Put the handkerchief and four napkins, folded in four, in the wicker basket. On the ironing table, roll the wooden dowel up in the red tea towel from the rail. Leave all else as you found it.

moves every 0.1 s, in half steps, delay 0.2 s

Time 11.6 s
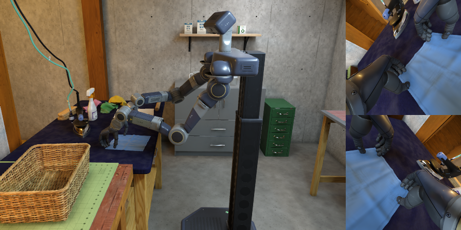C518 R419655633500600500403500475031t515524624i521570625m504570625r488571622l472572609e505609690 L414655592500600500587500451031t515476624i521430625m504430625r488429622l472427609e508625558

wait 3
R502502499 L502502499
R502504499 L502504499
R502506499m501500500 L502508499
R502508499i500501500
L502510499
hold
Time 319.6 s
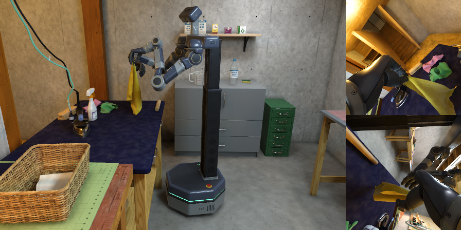C518 R428592789474564428593497464046t515516624i521577626m504577625r487577622l472579610e475590866 L426562745458590494589540479000t515460626i521449626m504450626r487453622l473451609e475590699

R503498516499502498500
R503500516495508489500
R503500514489516478500
R502502513489518474500
R502504513489518474500
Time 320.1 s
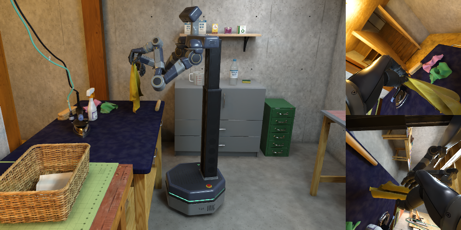C518 R428592794475563427591490460046t515516624i521577626m504577625r487577622l472579610e477591867 L426562745458590494589540479000t515460626i521449626m504450626r487453622l473451609e475590699

R502504513488520475500
R502504513488520475500e526518503
R502504513489518474500
R502506513489518474500
R501508511489520474500
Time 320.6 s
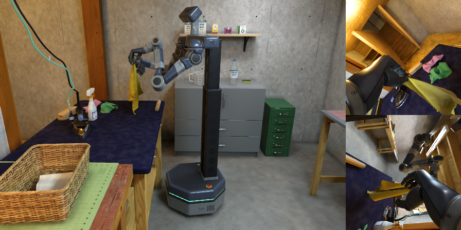C518 R428594798477561424574461446046t515516624i521577626m504577625r487577622l472579610e486598867 L426562745458590494589540479000t515460626i521449626m504450626r487453622l473451609e475590699

R501508511490520476500
R503508510489518477500
R503508510488518475500
R503510510489520474500
R502510508489520474500e532518493
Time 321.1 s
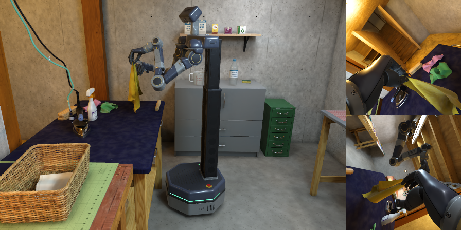C518 R428596801477558422551438440046t515516624i521577626m504577625r487577622l472579610e494605865 L426562745458590494589540479000t515460626i521449626m504450626r487453622l473451609e475590699

R501510506488518475500
R501510506489518477500
R502510504490520476500
R502508504489520474500
R504508503489518474500
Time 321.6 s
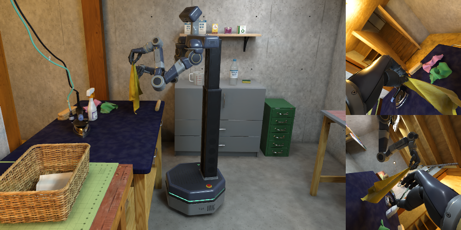C518 R427599803476555420522423441046t515516624i521577626m504577625r487577622l472579610e503611861 L426562745458590494589540479000t515460626i521449626m504450626r487453622l473451609e475590699

R503508501489518474500
R502508499490516471500
R501508497493512468500e517506494
R501508497494508465500
R501508497493508463500
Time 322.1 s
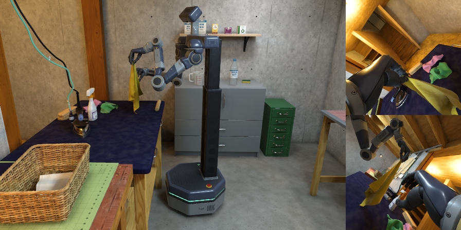C518 R427602804479554418490416447046t515516624i521577626m504577625r487577622l472579610e511615856 L426562745458590494589540479000t515460626i521449626m504450626r487453622l473451609e475590699

R501508493494510465500
R501508493494510465500
R501508493494508465500
R501508493494508465500e511502499
R500508491494510465500e513502498
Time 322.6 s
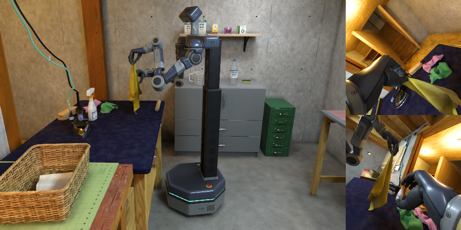C518 R427605802491554416457422455046t515516624i521577626m504577625r487577622l472579610e514617853 L426562745458590494589540479000t515460626i521449626m504450626r487453622l473451609e475590699

R499510489494510465500e511504495
R501510488494510465500e511504495
R501510488494510465500
R502508486494508465500
R501510484493508463500
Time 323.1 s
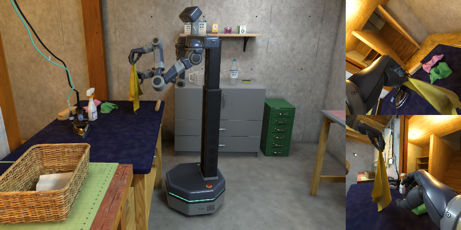C518 R427607800501549413429439465046t515516624i521577626m504577625r487577622l472579610e518618852 L426562745458590494589540479000t515460626i521449626m504450626r487453622l473451609e475590699

R501510484494510465500
R501510484494510465500
R501510484494510465500e505498502
R502510481494510465500
R501512479494510465500
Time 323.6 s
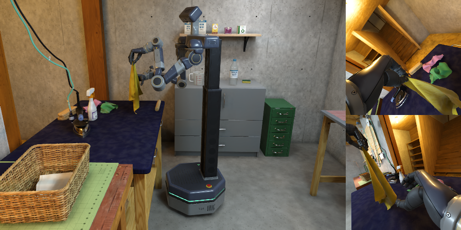C518 R427610795509542410409466475046t515516624i521577626m504577625r487577622l472579610e520618850 L426562745458590494589540479000t515460626i521449626m504450626r487453622l473451609e475590699

R502512477494508465500
R501510479494508465500
R501510479495508467500
R503506487497506479500
hold
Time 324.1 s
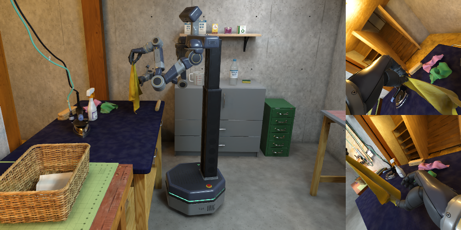C518 R427613790514532406401497485046t515516624i521577626m504577625r487577622l472579610e521619850 L426562745458590494589540479000t515460626i521449626m504450626r487453622l473451609e475590699

hold
R502500490498510501500t500501500i500499500e514506484 L496498497500490500500
R502500481498520501500t500502500e531514458 L491496495500480500500
R501496479498524501500t500501500m500499500e534508470 L490496494500478500500
R500494478498524501500t500501500i500499500m500500501r500499500l500499500e527482540 L490496494500476500500
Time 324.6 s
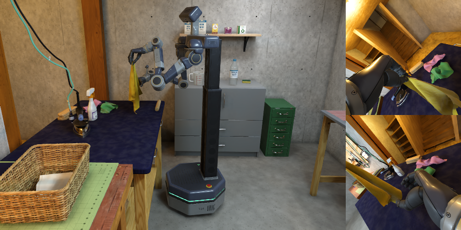C518 R426614788509530405400500491046t515517624i521577626m504577625r487577622l472579610e522619848 L425562745458590492590540484000t515460626i521449626m504450626r487453622l473451609e475590699

R503498479498524501500m500499500e520470573 L490496494500476500500
R504500480498524501500e513472558 L489496496498476501500
R504498480497524499500e506480539 L489496496498476501500
R503498479497522499500t500501500i500499500e502486526 L488494495501478502500e491492522
R503498479498520501500e497492513 L488494495501480502500e504524567
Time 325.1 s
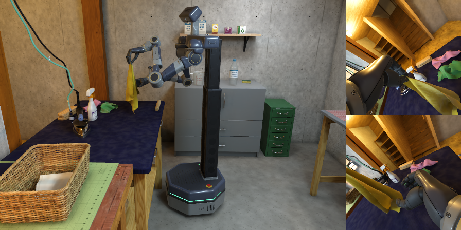C518 R425613781484529405401500516043t515518624i521576626m504576625r487576622l472578610e530614857 L421561743461590481591540507000t515460626i521449626m504450626r487453622l473451609e470584704

R504498480498518501500e497498504 L492498493500482500500e512534579
R503498483498518501500m500499500r500499500l500499500e496502497 L496502496499482498500e508518552
R501496484498518501500e495504494 L495498494498482501500e504508540
R501498484498518501500e493506490 L493496495498482501500e505506538
R502498481498518501500e493508486 L493498495500482500500e504502536
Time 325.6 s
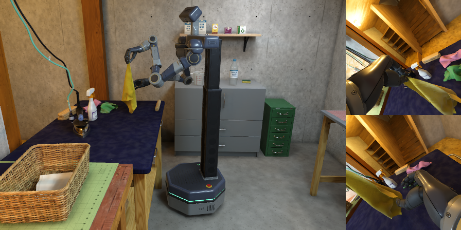C518 R425613777469527409405500532042t515518624i521575626m504575625r488576622l472578610e530613859 L418561741465590476589540522000t515460626i521449626m504450625r487453622l473451609e471588717

R501498479498522501500e491512478 L490498494500480500500e503500534
R500498478498524501500t500501500i500499500l500499500e490516471 L488496495500478500500e502496535
R502496477498524501500e491518464 L488494495501476502500e502494535
R503496483498518501500e494516470 L493496495501482502500e501494524
R501498493498510501500e497508484 L498498496498492501500e500498509
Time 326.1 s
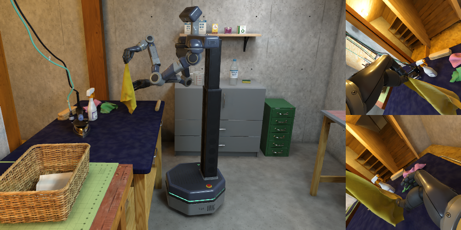C518 R424613771450525417415500552041t515519624i521574626m504575625r488575622l472577610e528617852 L414560740471591469582540541000t515460626i521449626m504451625r487453622l473451609e472588729

hold
hold
hold
hold
hold
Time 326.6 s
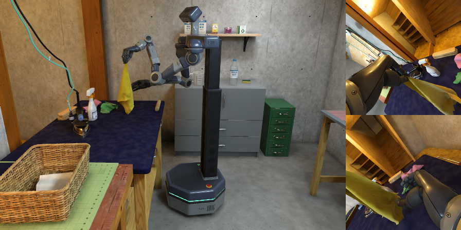C518 R424612770446524419417501556041t515519624i521574626m504575625r488575622l472577610e527618850 L414560739472590467580541544000t515460626i521449626m504451625r487453622l473451609e472588730

hold
hold
R504498498
hold
hold
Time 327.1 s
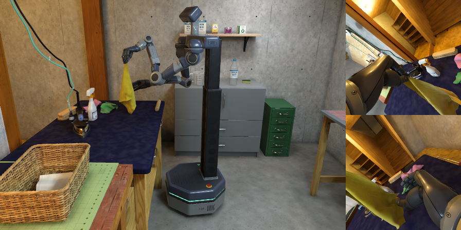C518 R424612770446524419417500556041t515519624i521574626m504575625r488575622l472577610e527618850 L414560739472590467580541544000t515460626i521449626m504451625r487453622l473451609e472588730

hold
hold
hold
hold
hold
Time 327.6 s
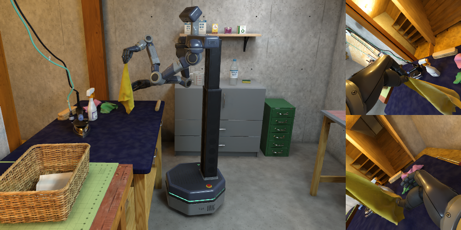C518 R424612770446524419417500556041t515519624i521574626m504575625r488575622l472577610e527618850 L414560739472590467580541544000t515460626i521449626m504451625r487453622l473451609e472588730

hold
hold
hold
hold
hold
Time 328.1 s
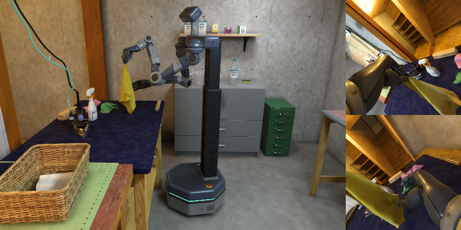C518 R424612770446524419417500556041t515519624i521574626m504575625r488575622l472577610e527618850 L414560739472590467580541544000t515460626i521449626m504451625r487453622l473451609e472588730

hold
hold
hold
hold
hold
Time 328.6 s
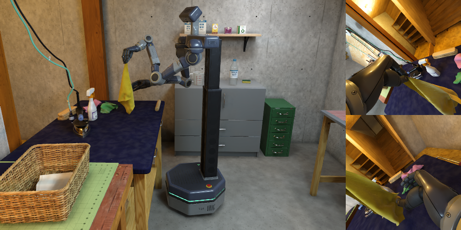C518 R424612770446524419417500556041t515519624i521574626m504575625r488575622l472577610e527618850 L414560739472590467580541544000t515460626i521449626m504451625r487453622l473451609e472588730

hold
hold
hold
hold
hold
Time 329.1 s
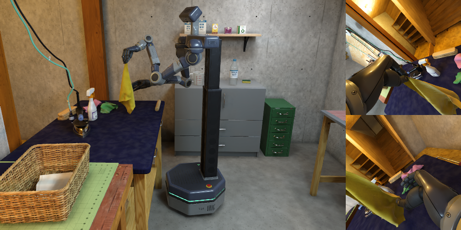C518 R424612770446524419417500556041t515519624i521574626m504575625r488575622l472577610e527618850 L414560739472590467580541544000t515460626i521449626m504451625r487453622l473451609e472588730

hold
hold
hold
hold
hold
hold
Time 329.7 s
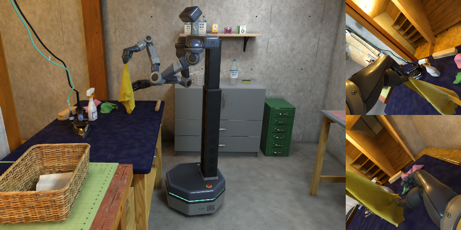C518 R424612770446524419417500556041t515519624i521574626m504575625r488575622l472577610e527618850 L414560739472590467580541544000t515460626i521449626m504451625r487453622l473451609e472588730

hold
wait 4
R499500498500498500500r500499500
R490502494502490499500m500499500e482498509
R481506489503480496500i500499500m500501500r500498500l500499500e461494521
R478508486502476495500t500505500i500497500m500499500e449490527
